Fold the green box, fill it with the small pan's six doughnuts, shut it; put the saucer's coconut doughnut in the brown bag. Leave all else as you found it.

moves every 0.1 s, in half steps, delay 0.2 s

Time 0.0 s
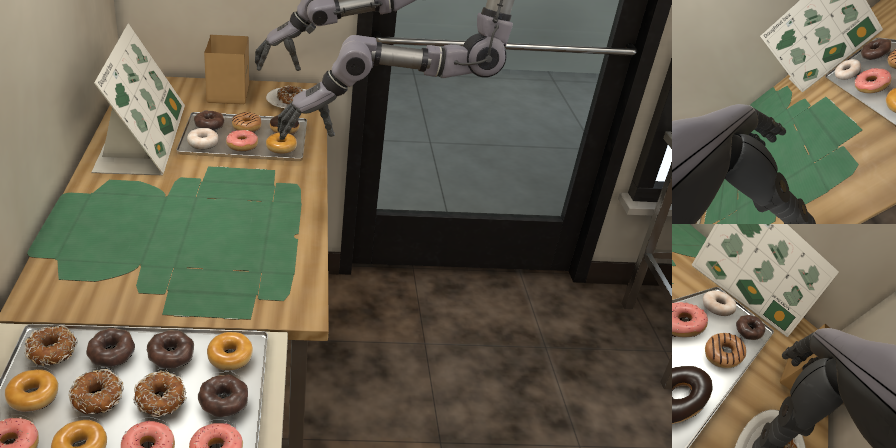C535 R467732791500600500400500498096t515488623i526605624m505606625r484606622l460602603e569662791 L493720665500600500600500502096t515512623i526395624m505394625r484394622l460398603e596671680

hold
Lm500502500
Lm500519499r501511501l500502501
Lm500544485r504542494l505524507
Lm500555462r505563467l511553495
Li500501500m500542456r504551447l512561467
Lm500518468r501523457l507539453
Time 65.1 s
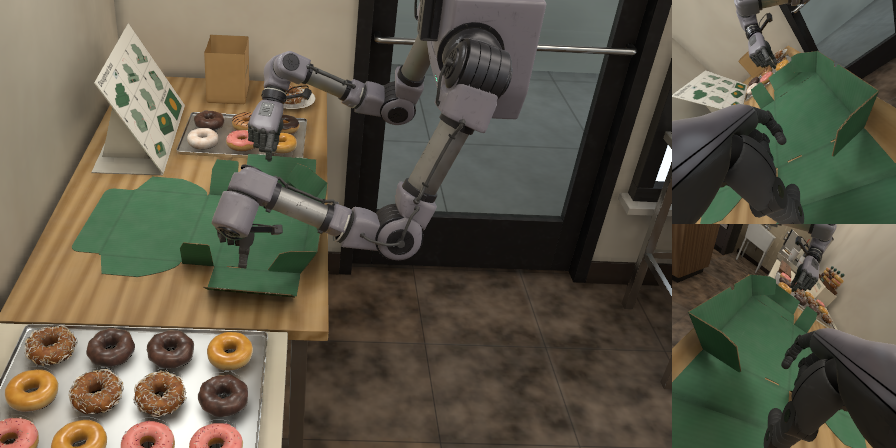C535 R469749686497599490477490403034t515513613i524581614m505543575r489540566l473538559e553716714 L462749571499599510511510401034t515487614i524419614m505456575r489460566l473462560e541714550

hold
hold
L500500500
hold
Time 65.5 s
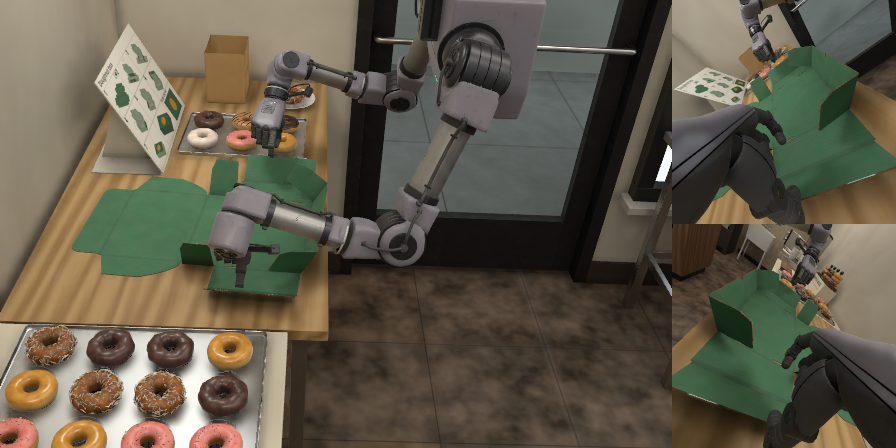C535 R470751693497599490477490403035t515512613i524581614m505543575r489540566l473538559e553714718 L462751564499599511511511401035t516488613i524419614m505456575r489460566l473462560e541713546

Lt500502503i500497504m500500504r500500501
Lt499508509i501489510m500499520r500501513l500502505
Lt499517510i501481510m500478541r500493537l500499526
Lt500520507i502481505m500445544r497456553l496475546
Li501490501m500447529r495439542l489445541
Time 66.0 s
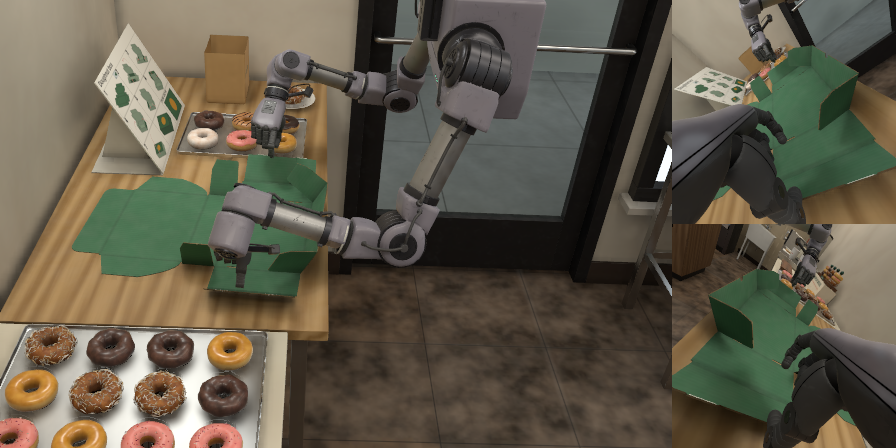C535 R470751693497599490477490403035t515512613i524581614m505543575r489540566l473538559e553714718 L462751564499599510511510401044t515493619i524411622m505457588r489462574l473464563e541713546

Lm500463509r496448518l488441518
Lt500503499i500498500m500482500r498476501l492463499
Lr499487498l496483494
Ll498492496
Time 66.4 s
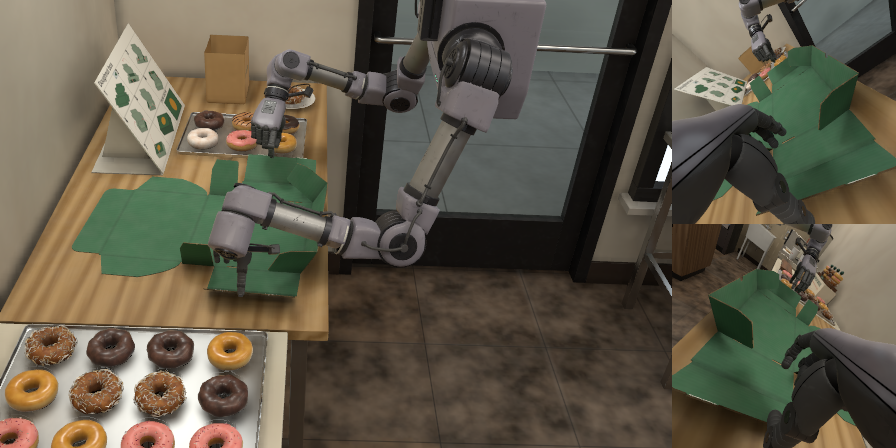C535 R470751693497599490477490403035t515512613i524581614m505543575r489540566l473538559e553714718 L462751564499599510511510401096t515510624i526396625m505401626r485403624l463410608e541713546

Lt500501500
hold
hold
Rt501499501i500502502m500500501
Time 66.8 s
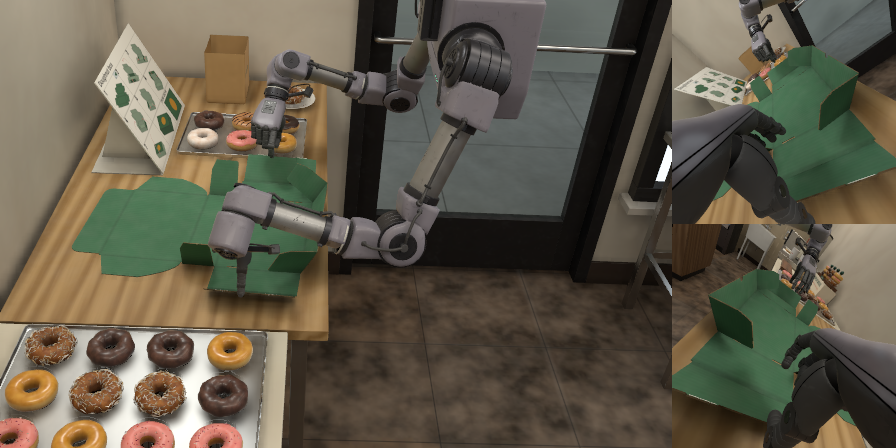C535 R470751693497599490477490403035t515512613i524581614m505543575r489540566l473538559e553714718 L462751564499599510511510401096t515512623i526394624m505394625r484394622l461400604e541713546

Rt500494506i501508508m500502515r500499508l500499502
Rt500485510i501517510m500520538r500505532l501498519
Rt500480509i502519508m500544547r498536553l498515542
Rt500483504i501515502m500553534r495564545l490550545
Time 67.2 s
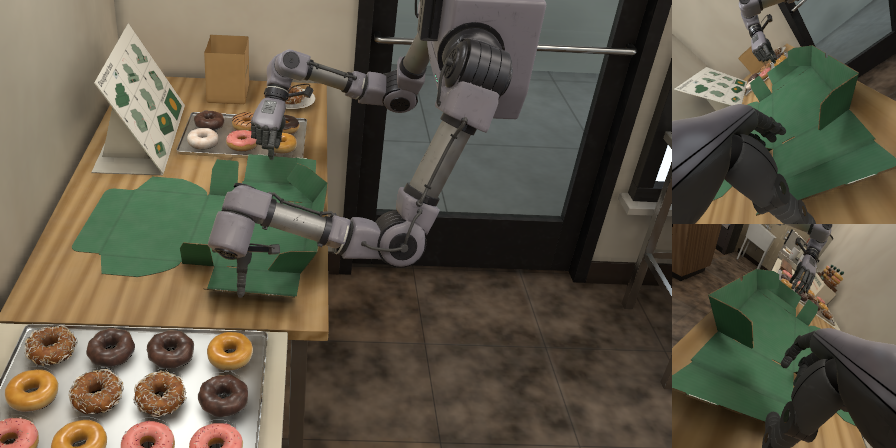C535 R470751693497599490477490403048t515505620i525590622m505545592r489538577l474535564e553714718 L462751564499599510511510401096t515512623i526394624m505394625r484394622l461400604e541713546

Rm500540513r495560522l487563524
Rt500496499m500522501r497530503l490546503
Rm500512499r499512498l496520495
Rl499506497
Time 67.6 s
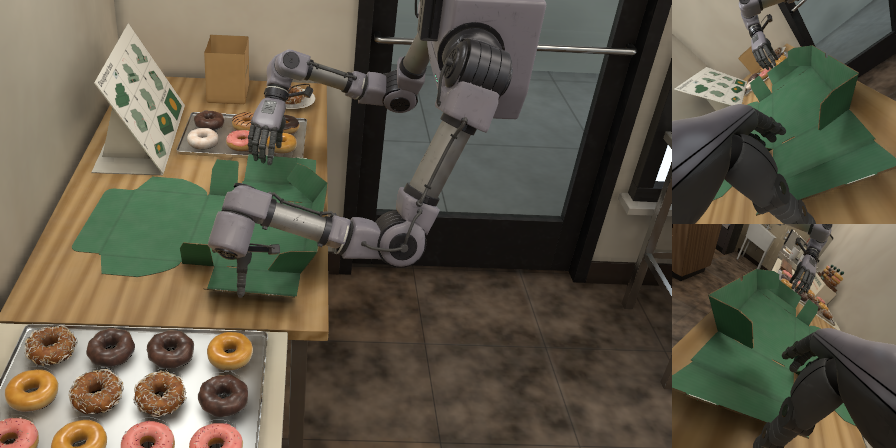C535 R470751693497599490477490403096t515489623i526606624m505599626r484602622l462594607e553714718 L462751564499599510511510401096t515512623i526394624m505394625r484394622l461400604e541713546

Rt500501500m500501500r500501499 Lt500498501i500502501m500502500r500503500l500499500
R499510497497500501500t500502500i500499500m500499500 L501510503503500499500
R499522494493498500500t500511503i500494502m500494500r500496500l500501500 L500522507506500502500t500499500i500501500m500501500r500500499l500501501
R500530493490498501500t500503501i500499500m500498500 L499530509509502501500t500497501i500502500m500503500r500502499
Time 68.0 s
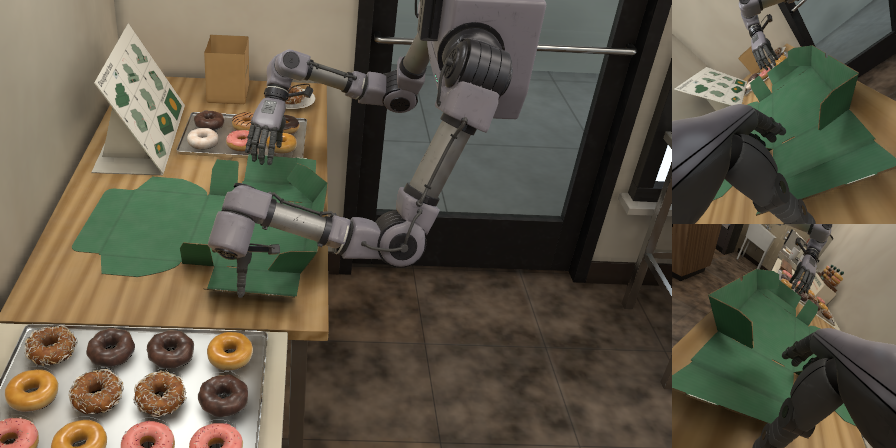C535 R470752693497599489477489403096t515489623i526605625m505605625r484604621l461597606e553715718 L462752564499599511511511401096t515511623i526396625m505395625r484396622l461400604e541713547

R498532492492498502500t500502501i500497501m500497500r500497500 L501532510509502501500t500494501m500502500r500505500l501503502
R498532492492498502500t500501500r500497500l500499501 L499530509509502501500t500498501i500497499m500501500r500502500l500501500
R498530492492498502500t500512502i500496501m500496500r500497500 L501530510509502501500t500497500i500498499m500503500r500502500l500501500
R500512486494500501500t500501500i500503499m500498500l500501500 L499512516506500502500i500499499m500504500r500502500
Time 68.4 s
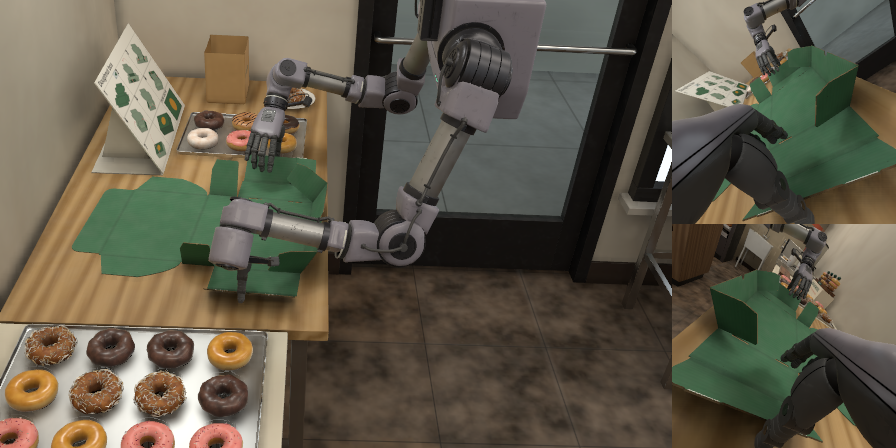C535 R469759691497598482479482404092t515493625i525599626m505601625r484600621l461598605e553715716 L462759566499598518510518402091t515506625i525402627m505397625r484400622l461403606e541713548

R499490476497500501500t500497499i500501499l500501500 L501492524t499500500i500500499
R499478468i500503498 L502478530t500501500
R496474469m500499500l500499501 L503474533i500497498m500501500l500500501
R497474467i500503498 L502476534i500496498
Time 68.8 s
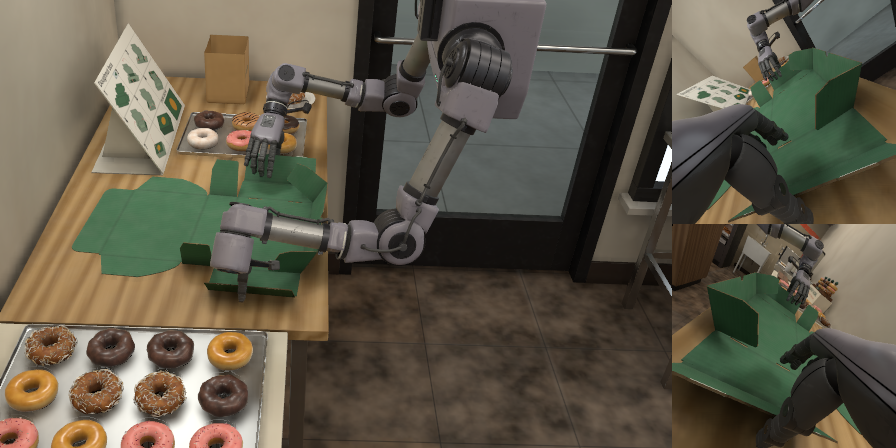C535 R469758686496598480479479404088t514494624i525596627m505599625r485599621l461597606e553716713 L462758571498598520510520403089t514508624i525405627m505401625r485401622l461403606e541714550

R499478468i500504498r500499500 L502478534502500501500t500491502m500503500r500503500l501503502
R499472468497500501500t500506501i501506498m500499500r500497500l500498501 L502472530503500499500t501479503i500501500m500505500
R499464471494500501500t501517502i500501500m500496500 L502464527506500499500t501468502i500507501m500508500
R498458470494500501500t501527502i500495501m500493500 L501458532506500502500t501471500i500508501m500507500
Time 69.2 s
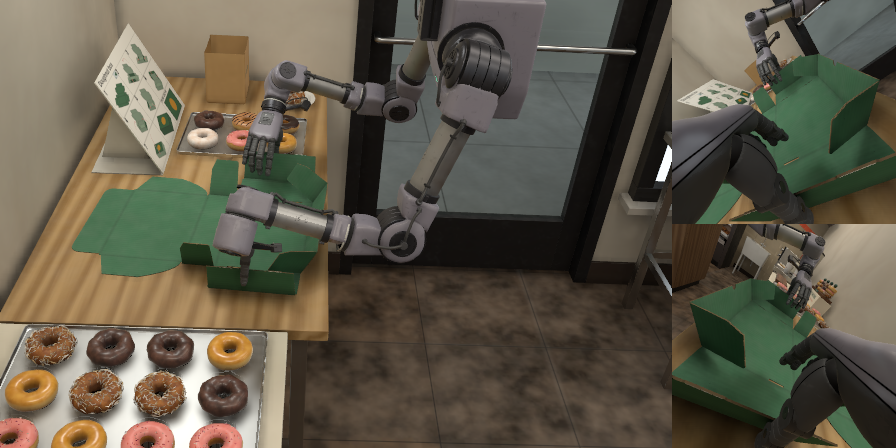C535 R469753679496598479479479405088t515494624i525595627m505598625r485598621l462596606e552718708 L463753578498598521510521403080t515500626i525406628m505404625r485403622l462405607e542716554

R498458466494500501500t502535499i499488502m500491500 L504458535506500502500t501475498i500507501m500506501
R499460457494500501500t501522499i500492501m500495500 L504460543506500499500t501493499i501498499m500501500
R499464450494500501500t501509498i500495499m500495500r500497500l500498501 L502464549506500499500t500513498i500499497m500509500r501515500l502511502
R497470446494500501500t499482499i500499497m500496500r501490500l502491502 L502472553506500502500t499523498i500496497m500504500r501512500l502509502
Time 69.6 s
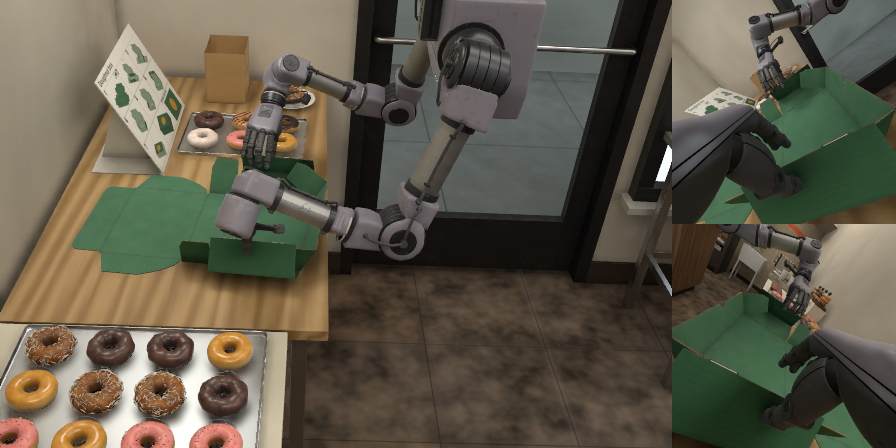C535 R468744671495597475479475405048t516525625i524586629m505589625r485596621l462594607e551719704 L463744586497597525510525404042t516472626i524418629m505411626r485404622l462406607e542717558

R497478441493500500500t499479498i500501497m500495500r501489500l502492502 L504478557506500502500t499520497i500502496m500506500r501511500
R498486440493500500500t499477498i500503498m500501500r500495500l501496501 L506486561507500500500t500516497i500497498m500498500r500499500l500499500
R498494440494500501500t500492499i500502499m500501500 L505494560507500500500t500510498i500497499m500496500r500496500l499497500
R497502441494500501500i500502499m500503500r500502500l500499501 L504500553504500500500t500501501i501495500m500495500r500495500l500499501
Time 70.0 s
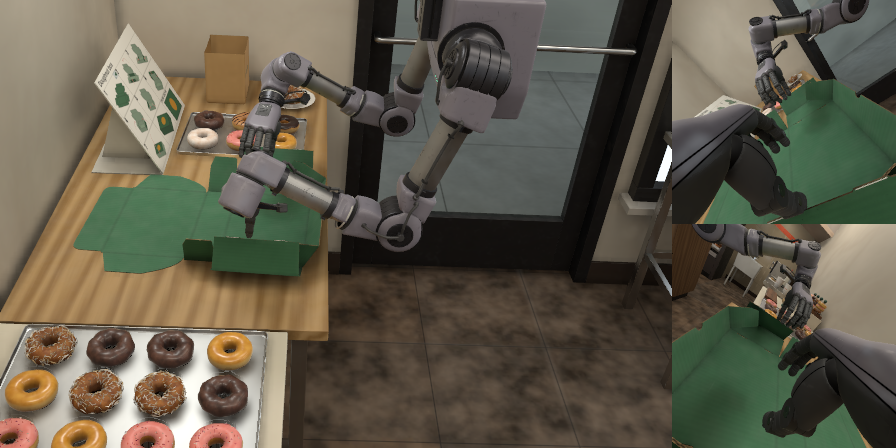C535 R468738659494595471479470407064t515506624i524586626m505585625r486586621l464586609e550720692 L464738599497595530510530405064t515496623i524417626m505417625r486417622l464415609e542718569

R497510441494500501500t500503501l500499501 L503506547504500500500t500495502
R498512451l500501500 L503508540l500499500
R500512460497500501500 L503508533503500499500t500500501i500499500m500499500r500499500
R499496490i500501500m500501500r500502500l500502499 L501496510t500499500m500499500r500499500
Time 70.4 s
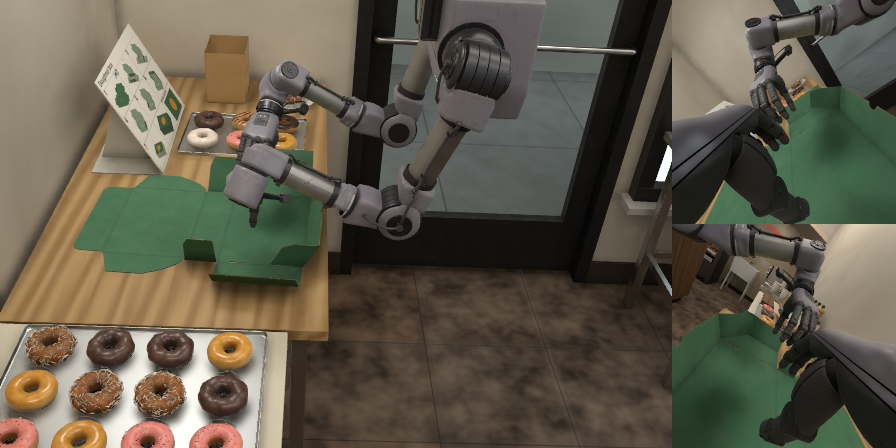C535 R467740646493594468480467408068t515505624i524587625m505588625r486588621l464587610e550721678 L465739609497594533510533406069t515496624i524412626m505412625r486412622l464413610e543718579

R501474529502500501500r500501500 L498478480497500501500t500501500i500498500m500498500r500498500l500498499
R501452543504500500500t500499500i500502500m500502500r500502500l500502499 L496456469t500499500
R500438538506500499500i500501500m500501500r500501500 L496442473497500501500t500501500i500498500m500498500r500498500l500498499
R476452530510494495500t500498500i500502500m500502500r500502500l499505498 L497450482l499496499
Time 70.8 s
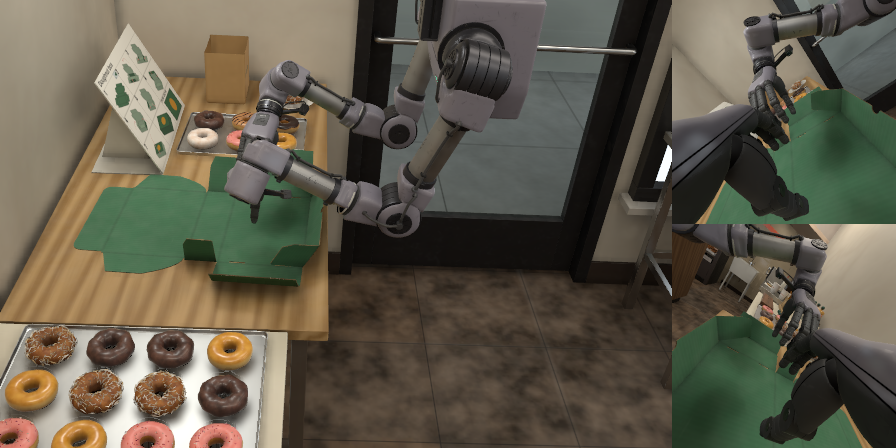C535 R467735649493595469480468408069t515505624i524588625m505589625r485589621l464586610e549720681 L465735608497595532510532406071t515496625i524411626m505411625r485410622l464413610e542718578

R446476529516486489500t500499500i500501500m500501500r500501500l499504499 L498470489498498499500t500502500i500498500m500498500r500498500
R420494532521480485500t500497500i500503500m500502500r500503500l499506498 L494488494500494500500m500498500l499495498
R406506535527478484500t500499500i500501500m500501500r500501500l499504499 L495498497503494499500
R408512534527478484500t500497500i500503500m500503500r500503500l499504499 L499504494503494499500t500502500i500498500m500498500r500498500l499497499
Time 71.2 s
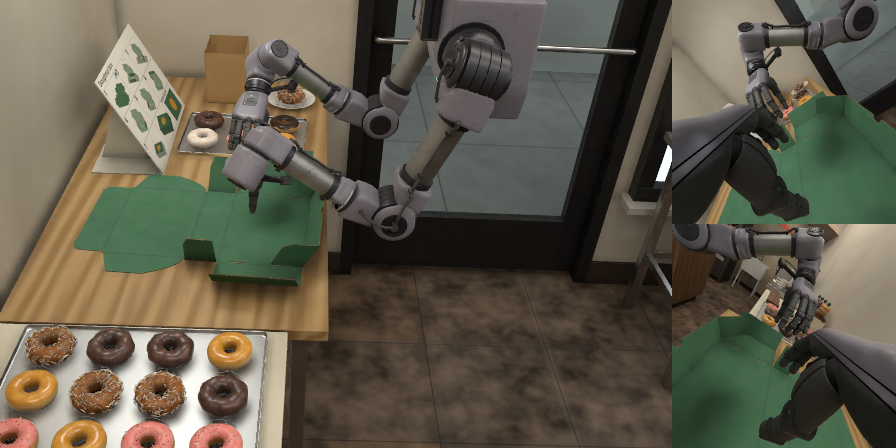C535 R457729657502598479487480403072t515503624i524590625m505591625r485591621l463589609e531714684 L464727605496595531512531406074t515498625i525409626m505409625r485408622l463410609e540717575

R410512533527478484500 L499504494502494501500
R431508527522482488500 L498504496502494501500
R467504515
hold
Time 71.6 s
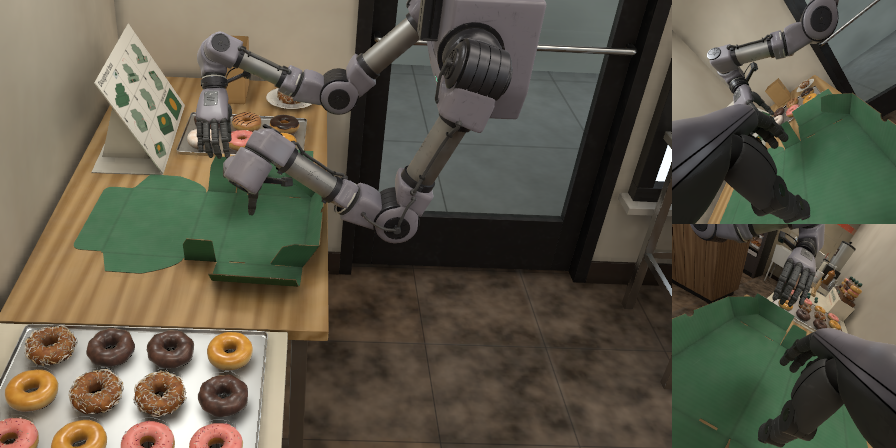C535 R439731664516599498501498400078t515501624i525593625m505593625r485593621l463591608e507696682 L463728604494595532516532407078t515500625i525407626m505407625r485407622l462408608e542718573

hold
hold
R523504534488504504500t500502500i500497500m500497500r500497500l500499500 L499506468504504500500t500498500i500502500m500503500r500503500l501502501
R553510569476506508500t500504500m500499500r501494500l501497501 L501514435507510500500i500500499m500501500r500505500l501504502
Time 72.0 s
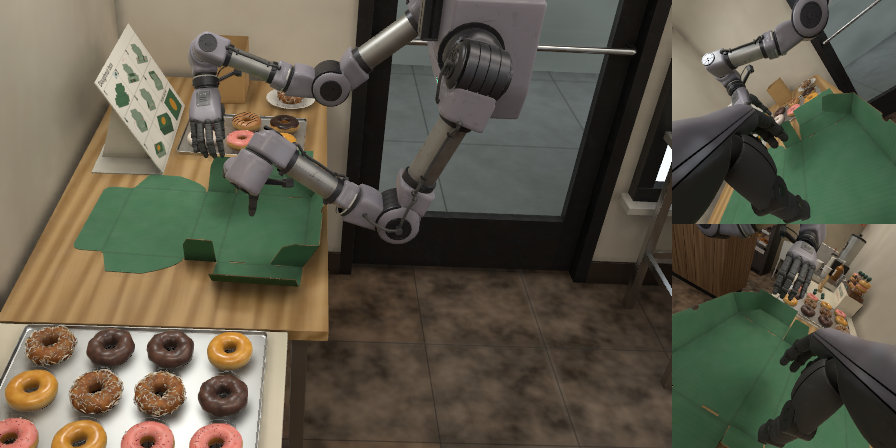C535 R439731665516599500501500400078t515501624i525593625m505593625r485594621l463591608e506695681 L464728604494595532516533407078t515500625i525407626m505407625r485407622l462407608e542718573

R570518585470508510500t500501500i500499500m500499500r500498500l500499500 L505520418510510499500t500494500i500502500m500502500
R567516581470508510500t500503500i500497500m500497500r500497500l500499500 L503518421511510502500t500499500m500502500r500501500l500501500
R564512581470506510500t500504500i499495500m500495500r500496500l500499500 L499516423511510502500t500497500i500505500m500505500r500503500l501503500
R567512585470506510500m500495500r501494500l500498499 L500518422509510501500t500497500m500505500r500505500l501505500
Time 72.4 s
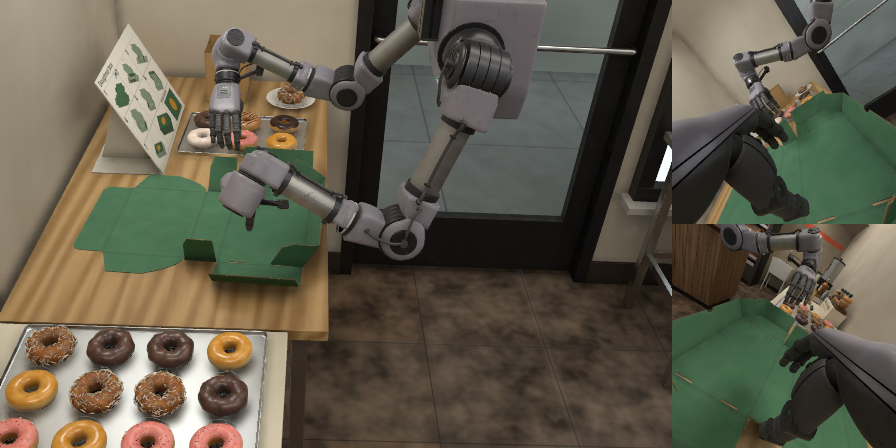C535 R451734680508598480497481402073t515503625i524591625m505591625r485590621l464586610e522706704 L464731588496592538509539408072t515496625i525409626m505409625r485411622l463411609e543715551

R567514585467508510500t500504500i499495500m500495500r500495500 L501520420509510501500i500504500m500505500l501506500
R564516581469508508500t500504500i499495500m500495500r500495500 L499520423509510501500t500496500i499505500m500505500r500505500l501505500
R549530572477506507500t500504500i500495500m500495500r500496500l500498499 L498532432507508500500t500497500i499505500m500505500r500505500l501504500
R532546558485504505500t500504500i500495500m500495500r500495500l501495500 L499548445t500495500i500505500m500505500r500505500l501504500
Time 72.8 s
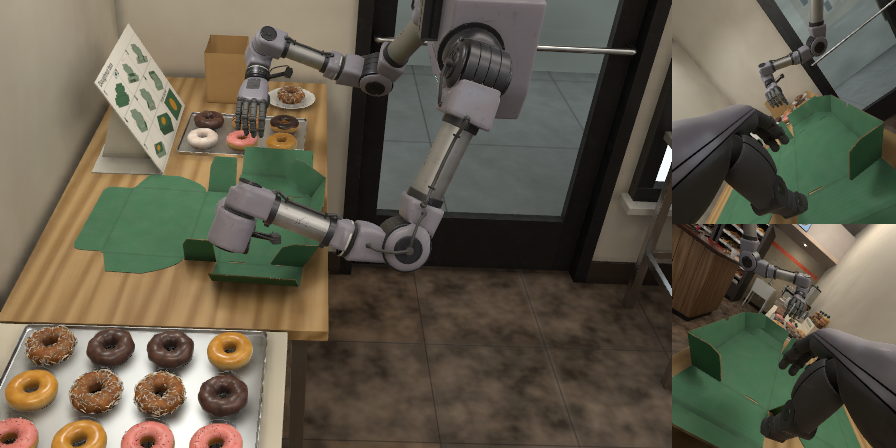C535 R465736697500591460495460409062t515508625i524584625m505585625r486583621l464583609e542704730 L464735572499589545502545411063t515493625i524414625m505415625r486416622l465418609e541709536

R516556541492502502500t500504500i500495500m500495500r500495500l501495500 L499558461500502500500t500493500i500505500m500505500r500505500l501504500
R507560523t500504500i500495500m500495500r500495500l501495500 L501560477t500495500i500505500m500505500r500505500l501504500
R499550502t500504500i500495500m500495500r500496500l501496500 L498550499t500496500i500505500m500505500r500505500l501504500
R500542486t500505500i500495500m500495500r500496500l501496500 L499540513t500496500i500505500m500505500r500505500l501504500
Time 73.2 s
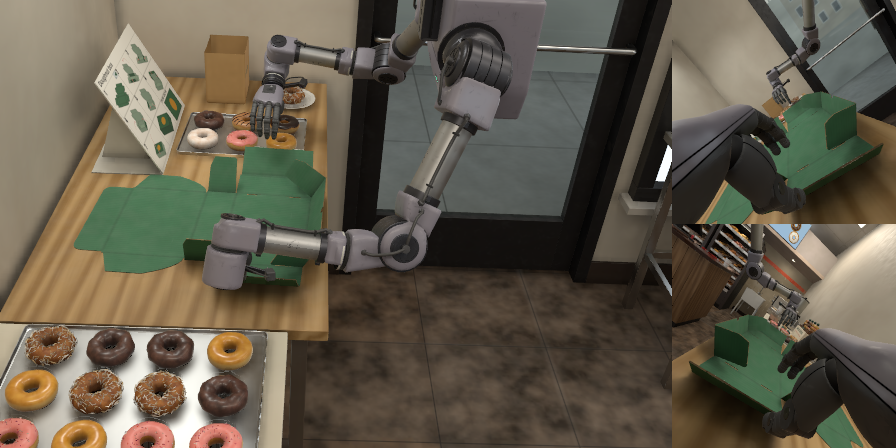C535 R469748706497588453494453412051t515513625i523578625m505579625r487577621l466578609e546703734 L464747563500588547500547412050t515486625i523421625m505421626r486422622l466423609e539707535

R501534479i500495500m500495500r500496500l501496500 L500534522t500496500i500505500m500505500r500504500l501504500
R501532479t500506500i500495500m500495500r500495500l501496500 L503532521t500494500i500505500m500505500r500505500l501504500
R498528480i500496500m500495500r500496500l501496500 L502530520i500505500m500505500r500504500l501504500
R498524485t500505500r500497500 L500526514t500495500i500505500
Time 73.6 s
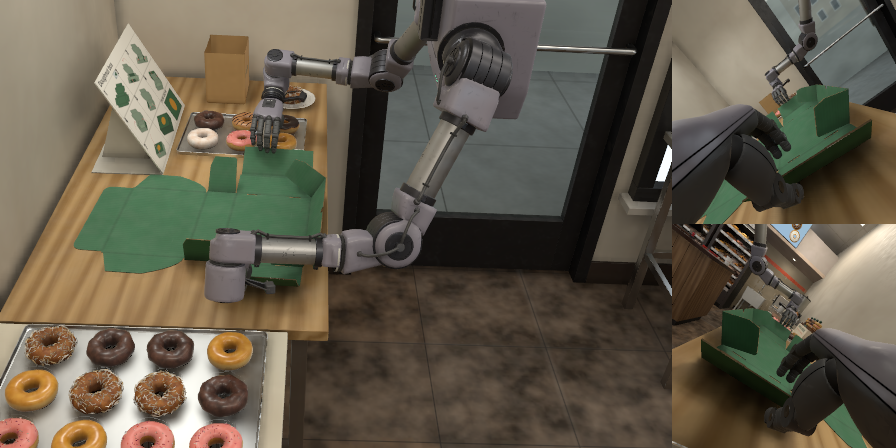C535 R469756702497588453494453412039t515518625i523571625m505572625r487572621l467572609e544706729 L464755567500588547500547412039t515482625i523427625m505428625r487428622l467428609e537709540

R499516490t500505500 L499514509500500500500t500499500i500501500m500501500
Ri500498500 Lt500494499i500502500m500502500
R500500500t501507498i500496499m500497499 L500500500t500498500i500501500m500501500
Rt500502500i500498500m500498500r500498500l500498500 Lt500497500r500502500l500502500
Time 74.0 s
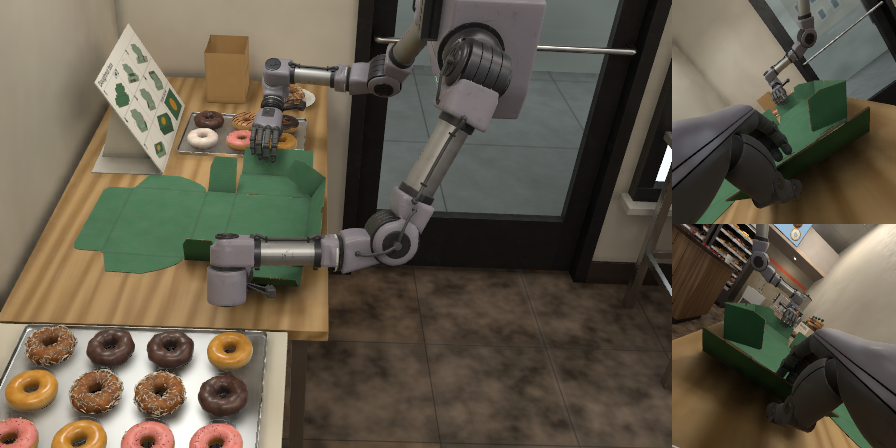C535 R469759700497588453494453412030t515524625i522569625m505569625r487569621l467570609e543708726 L464758569500588547500547412032t515478625i523430625m505431625r487431622l467430609e537710542

Rt500504500i500496500m500495500r500496500l501495500 Lt500494499i500504499m500502499r501506500l501505500
Rr500496500 Lt500497500i500503500m500504500r500503500l501503500
Rt500504500i500496500m500495500r500496500l501495500 Lt500495500i500504500m500505500r500505500l501504500
Rt500504500i500496500m500495500r500496500l501495500 Li500503500m500504500r501506500l501504500
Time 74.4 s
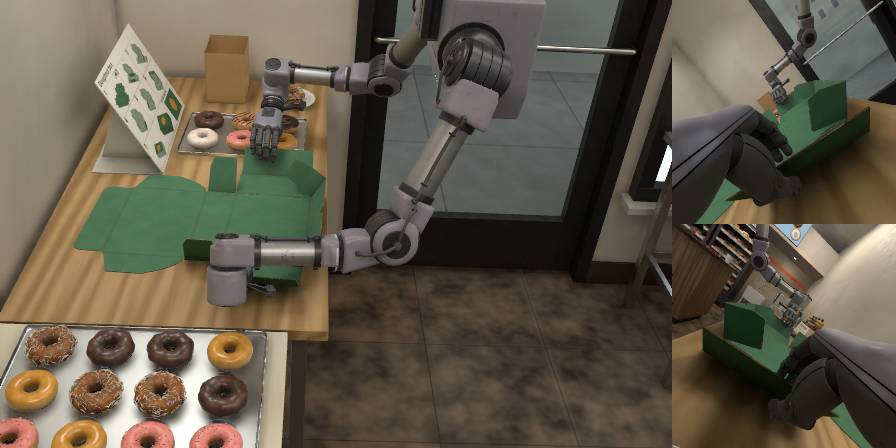C535 R469759700497588453494453412022t515528624i522564625m505565625r488566621l468566609e543708726 L464759569500588547500547412023t515472624i522434625m505433625r488435622l468434609e537710542

Rt500504500i500496500m500495500r500496500 Lt500496500i500504500m500505500l501504500
Rt500504500i500496500m500495500r500496500l501496500 Lt500496500i500504500m500505500r501506500l501504500
Rt500504500i500495500m500495500r500496500l501495500 Lt500496500i500504500m500505500r501506500l501504500
Rt500504500i500495500m500495500r500496500 Lt500496500i500504500m500505500r501506500l501504500
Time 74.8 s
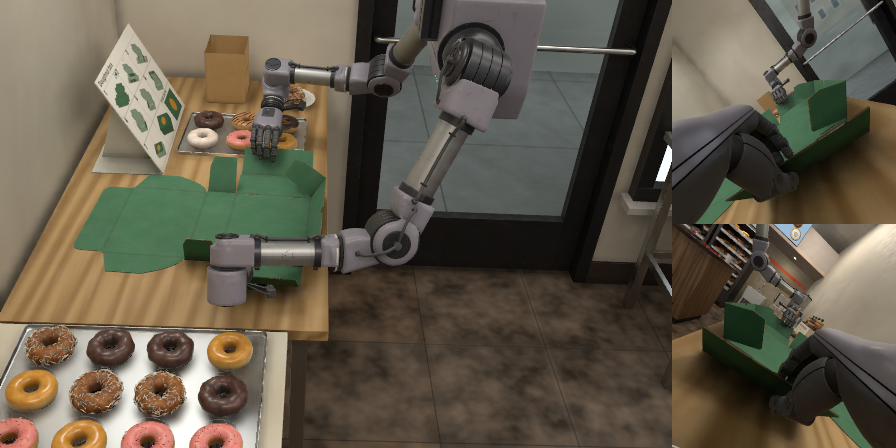C535 R469759700497588453494453412012t515533624i522560625m505559625r488561621l469561609e543708726 L464759569500588547500547412014t515468624i522438625m505440625r488441622l469438609e537710542

Rt500504500i500495500m500495500r500496500l501495500 Lt500496500i500504500m500505500r501506499l501504500
Rt500504500i500495500m500495500r500496500l501495500 Lt500495500i500504500m500505500l501504500
Rt500504500i500495500m500496500r500495500 Lt500495500i500505500m500505500r500502500l501504500
Rt500502499i500499499m500499499r501494500l501495500 Lt500500499i500505500m500504500l501504500
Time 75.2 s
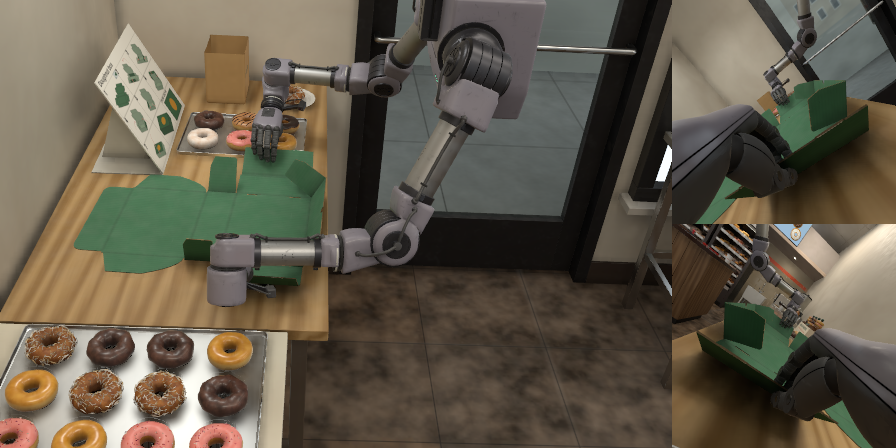C535 R469759700497588453494453412002t515537624i521554625m505554626r488556621l470555609e543707726 L464759569500588547500547412004t515464625i521443625m505446625r489448622l470443609e537710542

Rt500506497i500498498m500498498r501493500l501496500 Lt500501500i500505500
Rt501510496i500496498m500497498 Lt500495499i500501500m500501499l501504500
Rt501511496r500498499 Lt501489498i500501499m500501499r500502499l501504500
Rr500497499 Lt501485496i500503498m500502499r500502499
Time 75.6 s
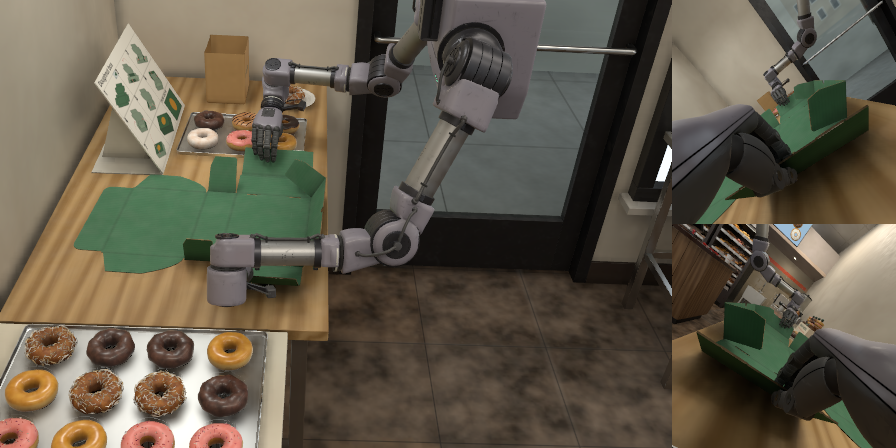C535 R469759700497588453494453412000t515538624i521552624m505553625r489551622l471550609e543708726 L464759569500588547500547412001t515464625i521448625m505448626r489449622l471448609e537710542

Lm500503498r500503499
Rr500497499 Lt501487496i500504499m500505498
hold
Rr500496498 Lr500504498
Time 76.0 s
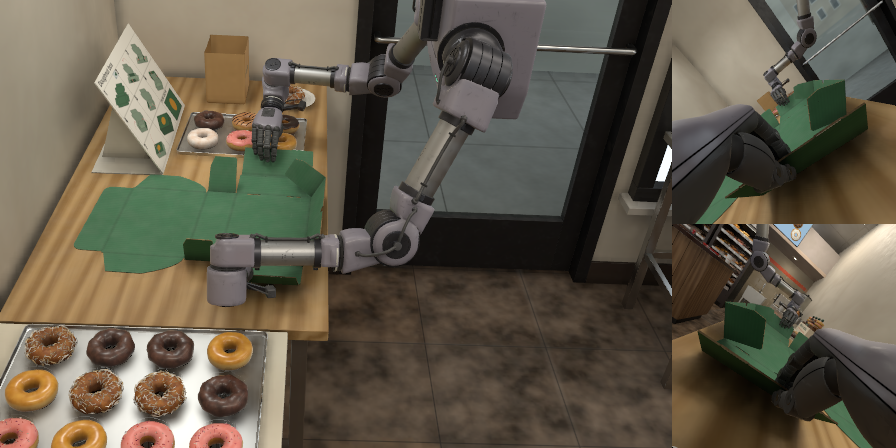C535 R469759700497588453494453412000t515538624i521552625m505553625r489551622l471550609e543707726 L464758569500588547500547412000t515461625i521448625m505448626r489448622l471450609e537710542

Li500504498
hold
R501498498 L501498503
R500484488508500498500 L502486511493500500500
R499470476515500498500 L503474521484498499500
R499464468520500498500t502510497i500498499r500497499 L503470528479498499500
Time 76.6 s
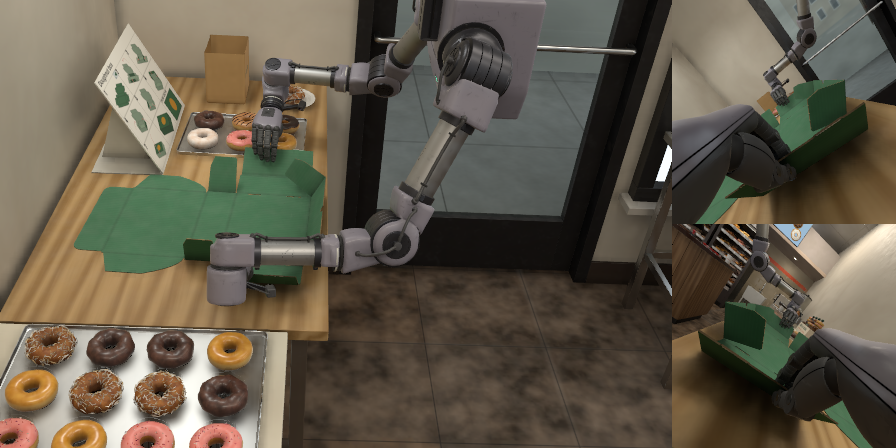C535 R469758699497589455494455411000t515538624i521551625m505552625r489551622l471549609e544708726 L464757570500589545500545411000t515461625i521449624m505448626r489449622l471450609e538710542

R499464464520500498500 L504468531479498499500
R499466461520500498500i500499499l500498499 L504468535479500499500t502487495i500502499r500503499l500503499
R499470461520500498500m500499499 L501470539479500499500
R499472461520500498500l501496499 L500472540481500500500
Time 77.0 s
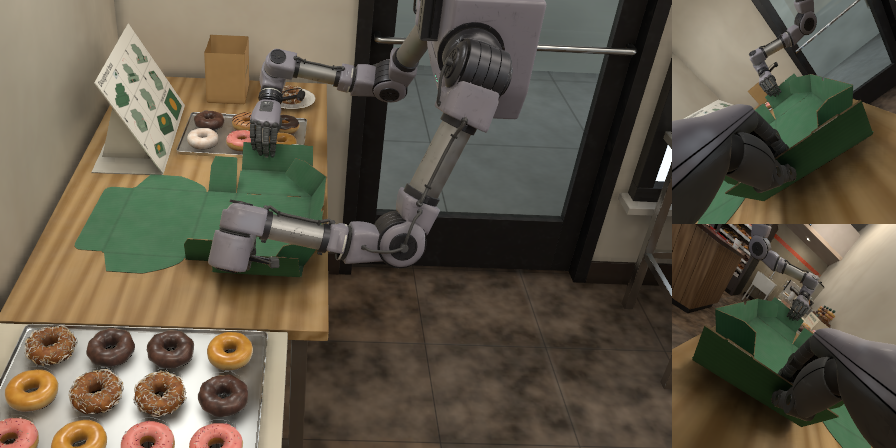C535 R468750692498595470494470405000t515537624i521551624m505551625r489551622l471552610e547711722 L465751575500595530500530405000t514462625i521449624m505449626r489449622l471449610e541714548

R498472458517500499500i500500501 L501472543484498499500i500501500m500502499
R499474457513502499500 L501474543487498499500i500500501
R499478457510502499500i500497499m500501501 L501478543491498499500t503485495
R498482454506502499500t501512496m500499499l501496498 L500482545493500500500i500502499m500501499r500502499
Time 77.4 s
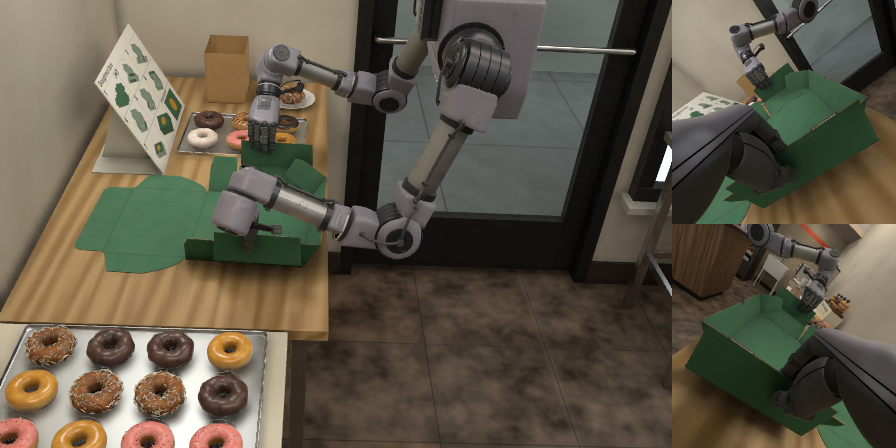C535 R468745684499598483494483402000t515536624i521551625m505551624r489551622l471554611e546715713 L465745583500598517500517402000t514463625i521449624m505450625r489449622l471447610e540716560

R498486451503500499500 L500486545496500500500
R497490453504500500500t502513496i500500499l501494498 L500492545498498499500
R498496451506502499500l501495498 L500496545
R498500451506502499500 L500500540500498500500l501506498
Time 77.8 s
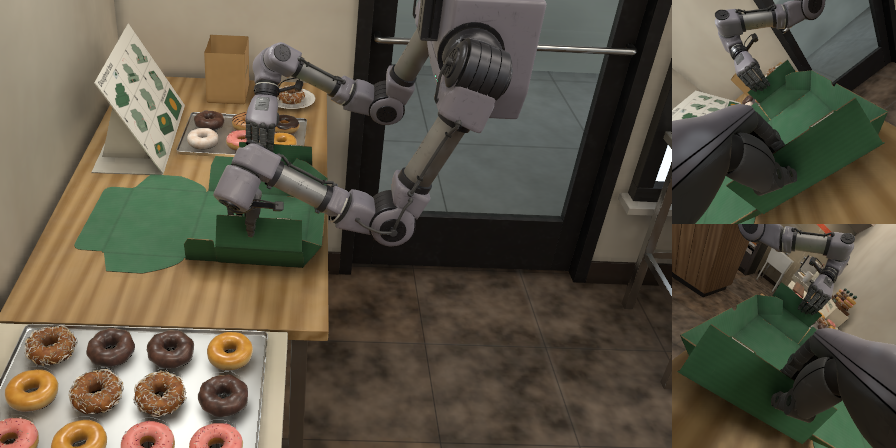C535 R468741675500599488495488401000t514535624i521550624m505551624r489550622l470556610e543717700 L466741592500599513500513401000t515464625i521450624m505450625r489449622l470446611e539717572

R498506454504502500500r500498499 L501506539
R500510460502502501500i500499500l501495499 L502510534501498498500
R500514462502502501500 L501512532m500501500
R500518462m500499500 L501514529l502507498
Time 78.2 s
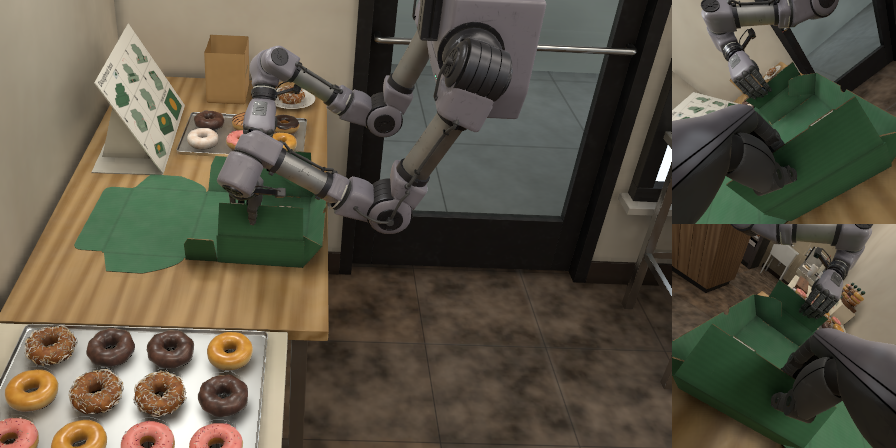C535 R468740667500600494494494400001t514535624i521551623m505551624r489551622l470558611e541718686 L466740600499599512500512401000t515463625i521450624m505449625r489448622l470446610e538716581

R500520467500502500500l502493498 L501514524t502486496
R501520479i500497499 L500510514m500502499
L500504507l501504499
R502516501r500495498l501496499 Ll501504499
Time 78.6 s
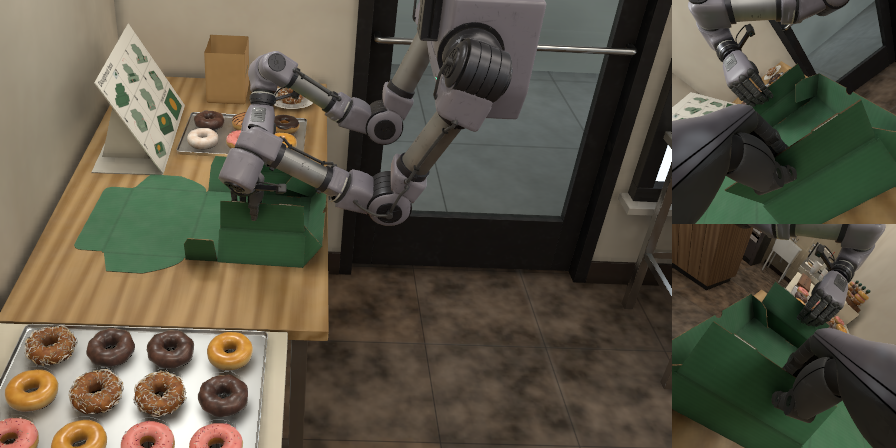C535 R467740660500600496495496400000t515538623i521551624m505552625r489552623l470557610e540718677 L466741605500599512500512401000t515462625i521449624m505449626r489448622l471448610e539716587

Rt501508498i500496499m500497499
Ll502504498
Rt501509497m500496498l499500500 Ll502505498
Rt501509497m500497498l500499500 Ll502504499
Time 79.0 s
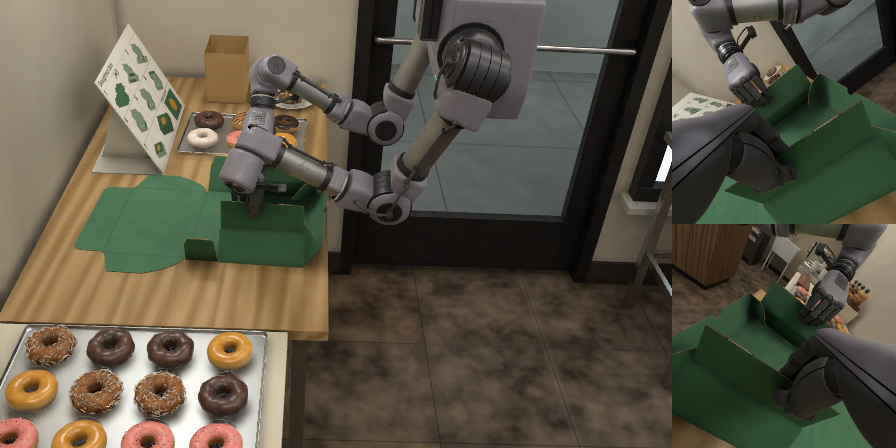C535 R467742660500600495494495400000t515538624i521551624m505552625r489552623l471554609e541718677 L466741605500599512500512401000t515462625i521449624m505449625r489448622l471448610e539716587

R502506504 Ll501503499
R504496517501500503500 L500496488501500503500l502504499
R506484532501500506500 L498488473501500506500l502505498
R506482539500502507500 L499486464499500509500l502504499
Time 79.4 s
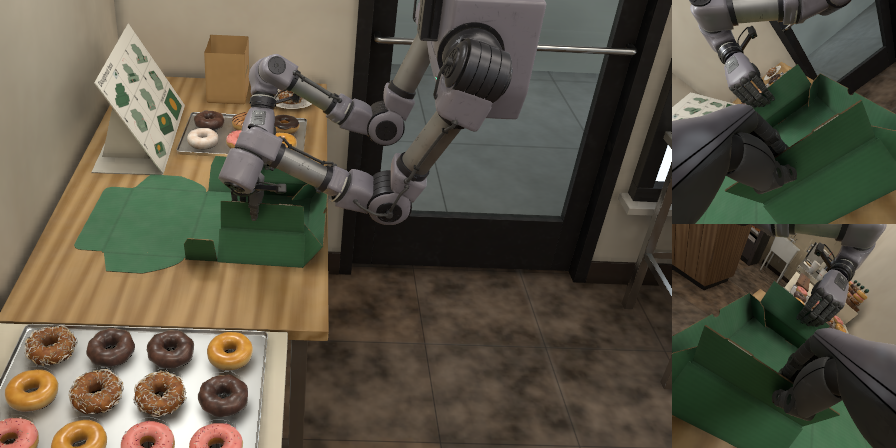C535 R467741661499600495494495400000t515538624i521551624m505552624r489552623l471553610e542718679 L466741604499599512500512401000t515462625i521449624m505449625r489448622l471448610e539716586

R505488544502502508500m500497499l500498499 L500490460498498511500l502504498
R506494546507500512500 L501496458497498512500l502504499
R504500545510500514500 L500500455494498513500l502504499
R505508541515500514500 L502508456489498514500m500503499r500503499l501502499
